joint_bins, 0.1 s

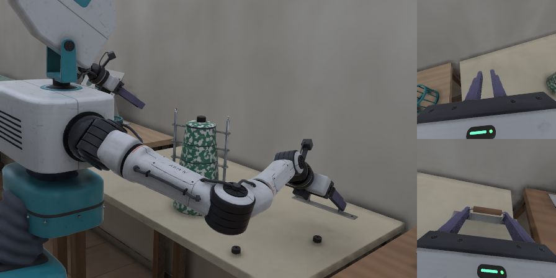R joints 50 68 -49 94 -123 42 24, 657 -418 99, 81 7 -58, 8 -100 0, 100. L joints 38 48 4 126 -125 97 19, 528 326 257, 81 -14 -57, -18 -98 -1, 24. Torso joints 242. Base. Camera -464 -1113 588, 66 70 -25, 74 -67 6

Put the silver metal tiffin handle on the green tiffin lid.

130 129 129 132 128 132 130 180 128 128 128 128 128 128 128 47 128 128 128 128
